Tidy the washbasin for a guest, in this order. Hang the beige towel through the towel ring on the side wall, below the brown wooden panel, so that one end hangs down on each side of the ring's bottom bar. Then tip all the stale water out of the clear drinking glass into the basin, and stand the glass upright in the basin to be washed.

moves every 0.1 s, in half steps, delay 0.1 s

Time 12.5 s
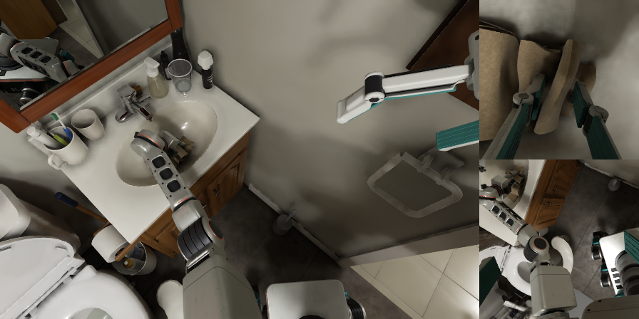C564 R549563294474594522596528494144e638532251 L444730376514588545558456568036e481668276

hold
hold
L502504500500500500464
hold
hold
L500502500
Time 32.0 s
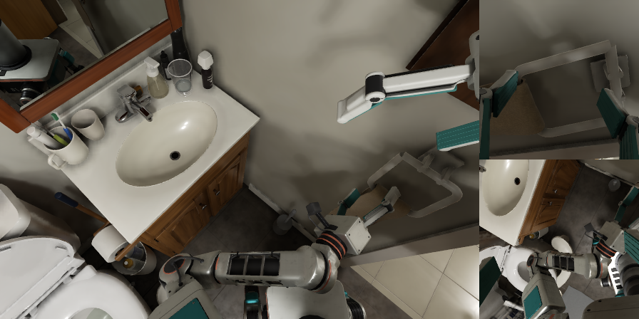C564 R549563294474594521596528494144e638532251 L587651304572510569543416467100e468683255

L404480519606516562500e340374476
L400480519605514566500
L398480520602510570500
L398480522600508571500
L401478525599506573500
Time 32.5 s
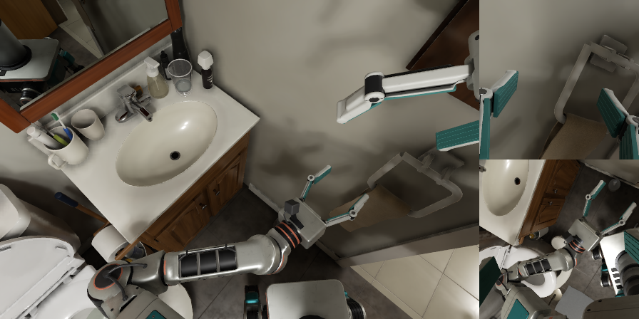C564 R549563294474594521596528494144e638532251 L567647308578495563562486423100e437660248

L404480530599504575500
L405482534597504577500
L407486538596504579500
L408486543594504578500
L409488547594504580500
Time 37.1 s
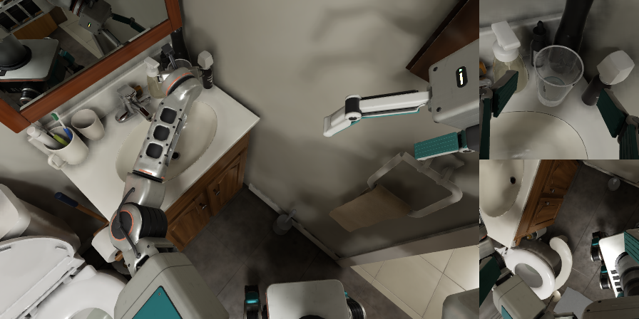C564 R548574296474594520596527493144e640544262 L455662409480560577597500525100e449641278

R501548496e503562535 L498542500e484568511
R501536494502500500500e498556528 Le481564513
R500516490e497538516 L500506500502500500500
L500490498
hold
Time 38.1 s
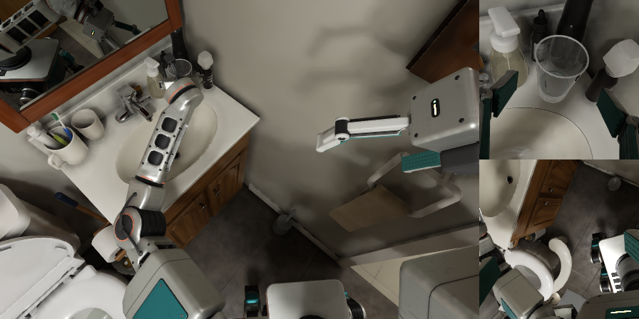C564 R548582295474594521596528494144e640557269 L455667409480560578597500525100e446654280

R500500498 L487546556
L482570580
L481568584
L483558574
L485550562
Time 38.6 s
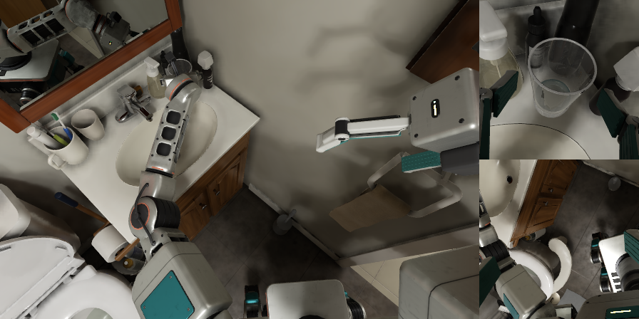C564 R548582295474594521596528494144e640557269 L452677421481560578597500525100e453654286

L487544556
L488540549
L493524533
L497512516
hold
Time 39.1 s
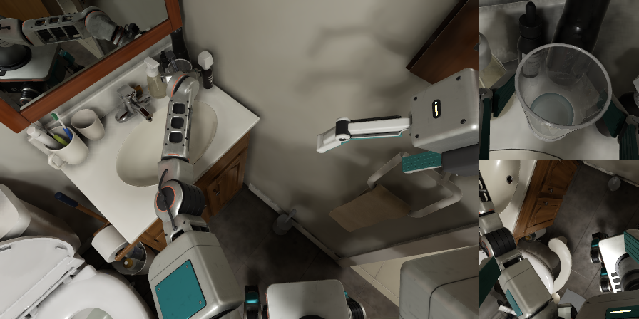C564 R549582294474594521596528494144e640557269 L449685431481559578597500524100e468650295

hold
hold
hold
L500500500502500500460
L500500500502500500460
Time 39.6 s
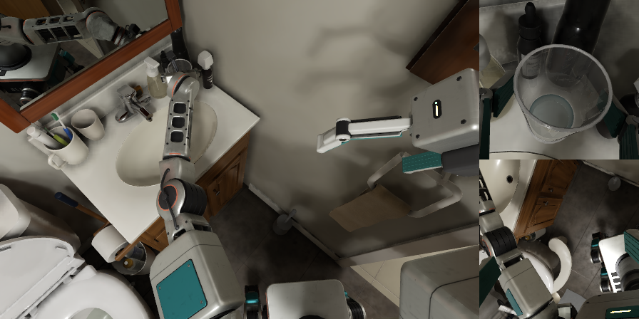C564 R549582294474594521596528494144e640557269 L449685431480559578597500525100e469649296

L500502500500500500460
L500500500500500500460
L500502500500500500490
L500502500500500500490
L500502500500500500490
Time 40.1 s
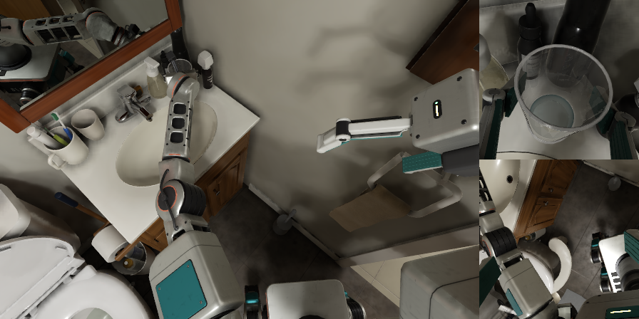C564 R549582294474594521596528494144e640557269 L449685431480558579597500525081e469650295

hold
hold
hold
hold
hold
L503480495
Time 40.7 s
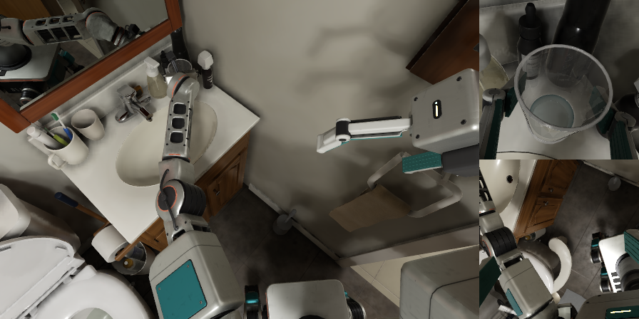C564 R549582294474594521596528494144e640557269 L449685431480558579597500525081e469650295

L505462487
L506458469506506499500
L508464451513512498500
L511490425519520498500
L513510407525528497500
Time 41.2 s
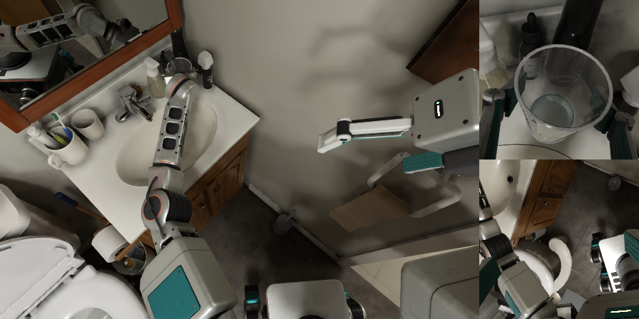C564 R549581294474594521596528494144e640557269 L450679426483556581598499522081e460653291

L516522391527532497500
L517524383529536498500
L519524384529534496500
L519526387526532493500
L514528399521524486500
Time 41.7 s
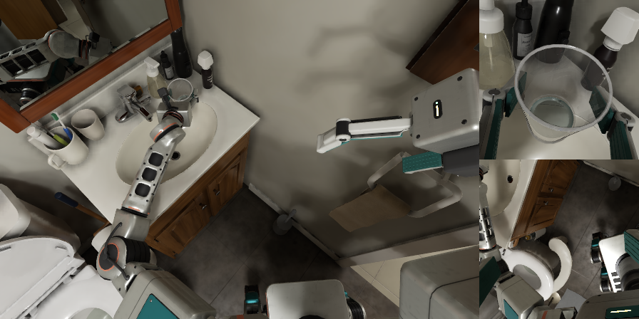C564 R549581294474594521596528494144e641557269 L454684404502539592600495500081e435666264

L508528412517516479500
L502532429508506471500
L497534442501496464500
L493536452496490460500
L490536457494488458500
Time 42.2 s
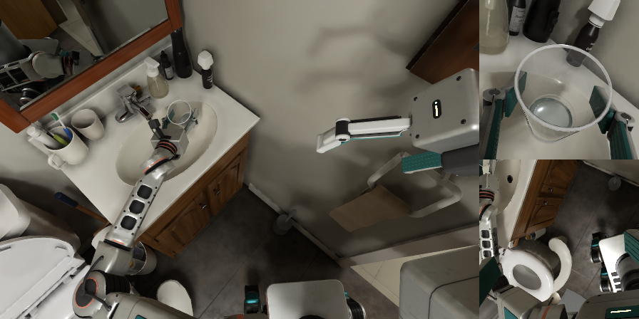C564 R548582294474594521596528494144e640557269 L455690388514530594597478492081e425670245

L494528468493484452500
L496516481491482441500
L500506492491480435500e516540489
L498500498490478431500
L500500500490478431500
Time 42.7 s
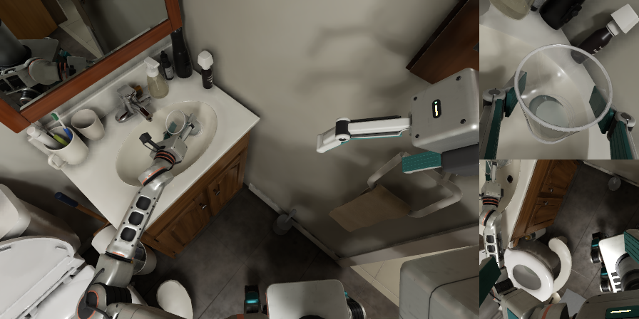C564 R549582294474594521596528494144e640557269 L454695383515529594582442505081e426675238

L500498500490476429500
L500498500490478431500
L500498500490478429500
L500498500490478429500
L500500500490478429500
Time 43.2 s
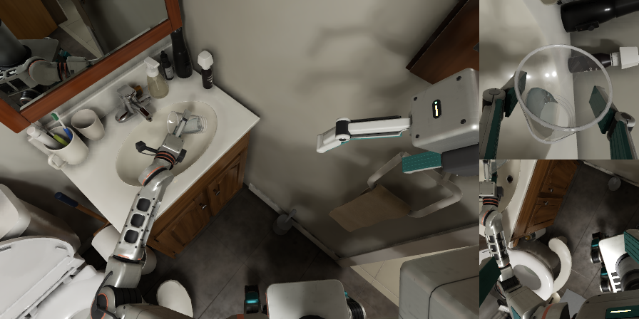C564 R548582294474594521596528494144e640557269 L454694383515529595542411521081e430683238

L500500500490478431500e532542502
L500498500490478431500
L500500500488478428500
L500498500488478428500
L500498500488478428500
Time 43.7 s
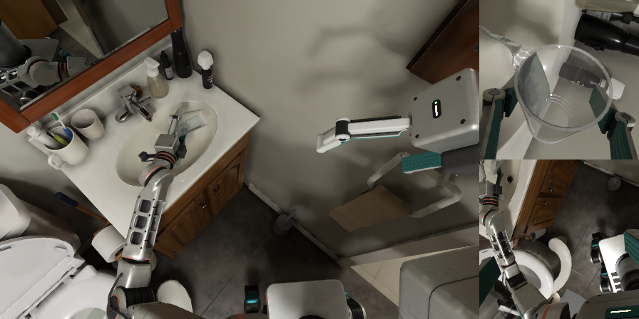C564 R548582294474594521596528494144e640557269 L454695383514529595490405531081e436691238

L500498498490478429500e540538506
L502498498490478429500
L500500500490478431500
L500500500493482445500
hold
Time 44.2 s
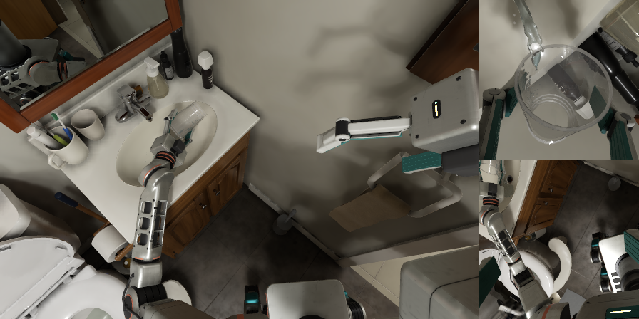C564 R548582294474594521596528494144e640557269 L454695383514529595441426532081e443698239

L500498500498496487500
L500498500
hold
hold
hold
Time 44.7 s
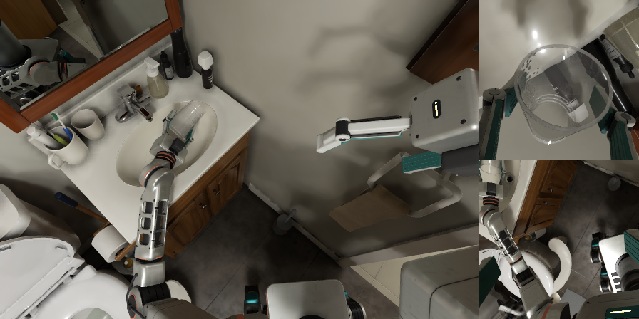C564 R549582294474594521596528494144e640557269 L454695383514529595433432531081e445700240

hold
L500498498500500498500
hold
L500498498502502500500
L500498500505510527500
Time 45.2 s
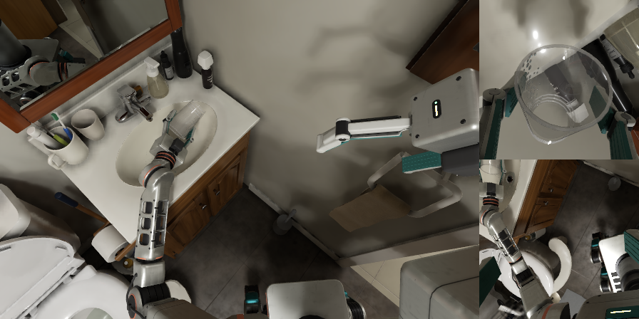C564 R548582294474594521596528494144e640557269 L454695382514529595433432531081e445700240

L500498500510520563500
L500498500516528591500e456462493
L500498500517532606500
L500498500519534608500
L500496500519534610500
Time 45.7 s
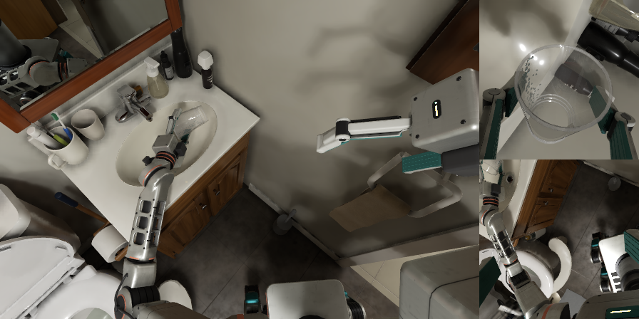C564 R549582294474594521596528494144e640557269 L454695383514529595480407532081e439694238

L500498498519534608500
L500500498517534609500e460446498
L500500498517534609500
L500498500517534609500
L500498498519534608500
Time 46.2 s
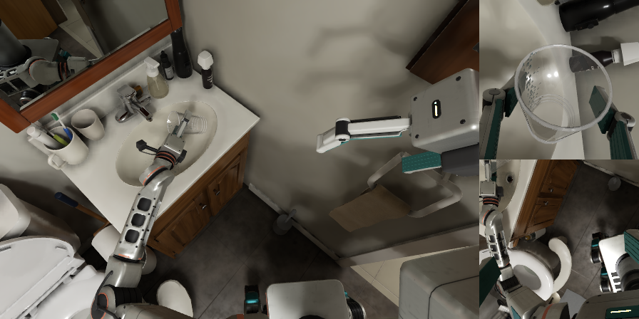C564 R548582294474594521596528494144e640557269 L454695383514529595559421516081e430683238

L500498498517534606500
L496516499507532589500
L490536500493526566500
L484554501480520547500
L482560498474516536500e490452529
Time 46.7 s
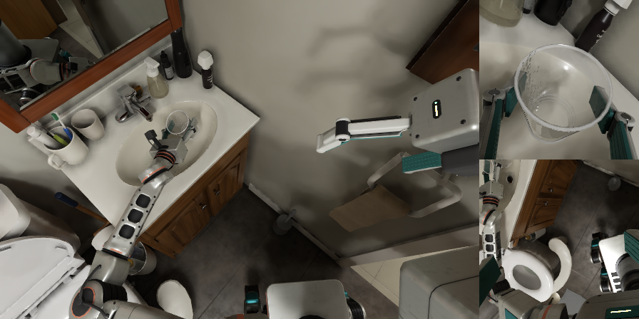C564 R549582294474594521596528494144e640557269 L453698383515534593596472495081e424671240

L480562498472516535500
L480562498473514533500
L484558499475514532500
L488552500480512527500
L492542498486508518500
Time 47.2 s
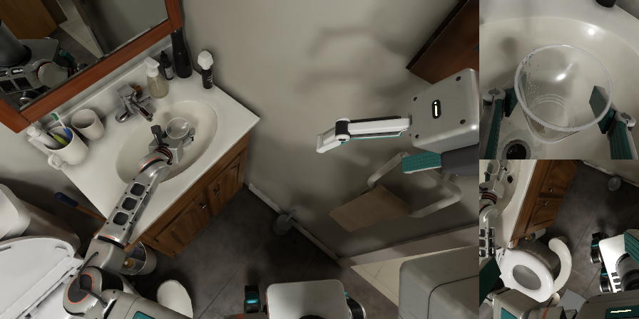C564 R548582294474594521596528494144e640557269 L449711383514554583599495487081e423664246

L496534499
L498526500
L500524500500500502500
L500518500
hold
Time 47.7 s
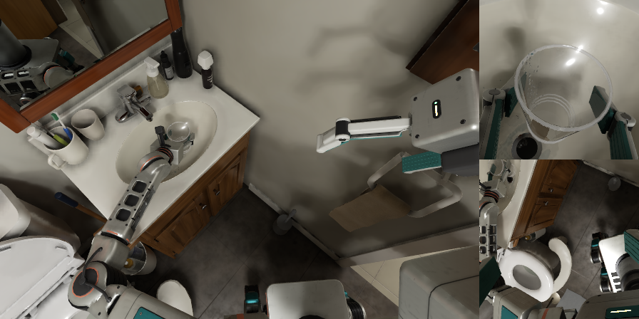C564 R548582294474594521596528494144e640557269 L448718383512558580599500485081e425664249

hold
hold
L500506498498500500527
hold
hold
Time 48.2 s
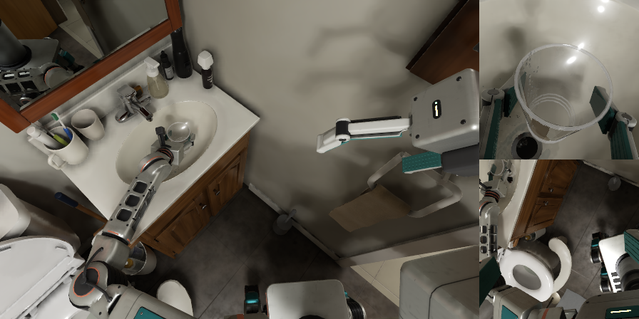C564 R549582294474594521596528494144e640557269 L448719383512559580599500485091e425665249

hold
hold
hold
L500498500
L498484489
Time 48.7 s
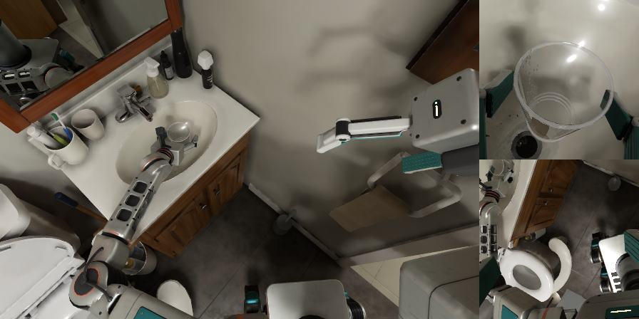C564 R549582294474594521596528494144e640557269 L449719383512559580599500485109e425665249

L497464475
L493448462
L493440454
L493432452
L496424450
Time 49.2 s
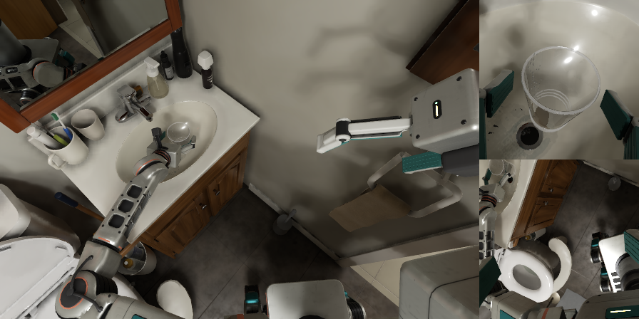C564 R549582294474594521596528494144e640557269 L448711377512559580599500485109e421661244

L499412447
L499404443
L501398443
L501396443
L502422458
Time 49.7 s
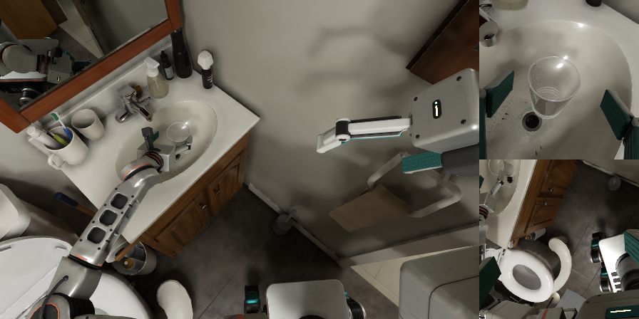C564 R549582294474594521596528494144e640557269 L447692365512558580599500485109e416651233

L501454474
hold
L498496500500500500500
hold
hold
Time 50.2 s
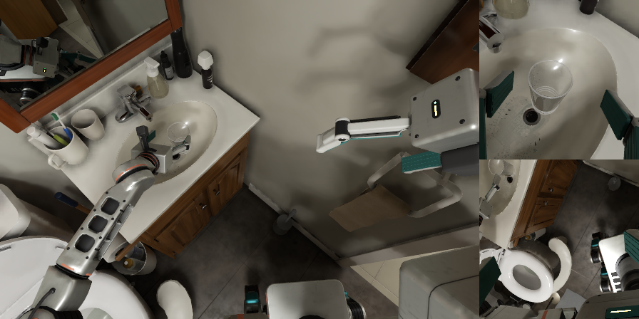C564 R548582295474594521596528494144e640557269 L448684361512559580599500485109e414646228

L500500500
hold
hold
hold
hold
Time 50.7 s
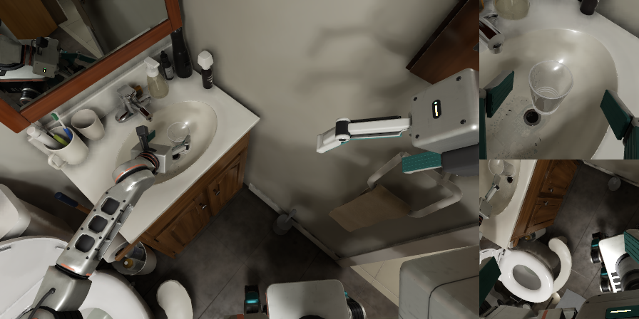C564 R549582294474594521596528494144e640557269 L447684361512559580599500485109e414646228

hold
hold
hold
hold
hold
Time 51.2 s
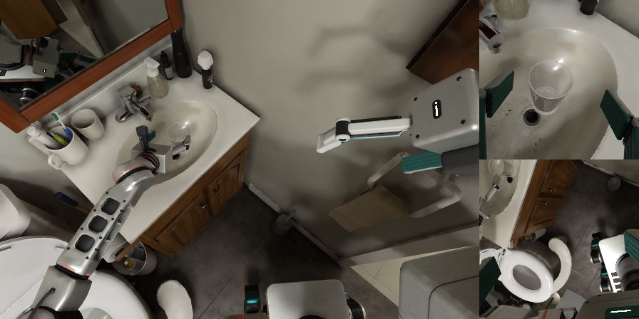C564 R549582294474594521596528494144e640557269 L447684361512559580599500485109e414646228

hold
hold
hold
hold
hold
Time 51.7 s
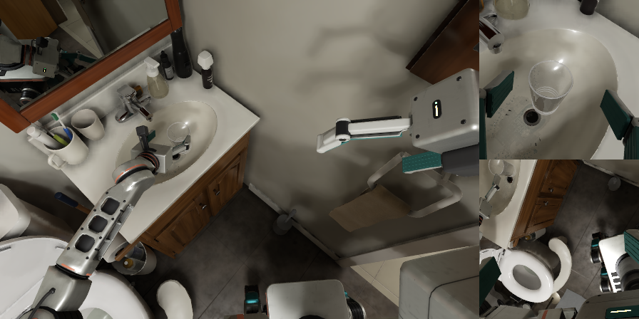C564 R549582294474594521596528494144e640557269 L447684361512559580599500485109e414646228

done
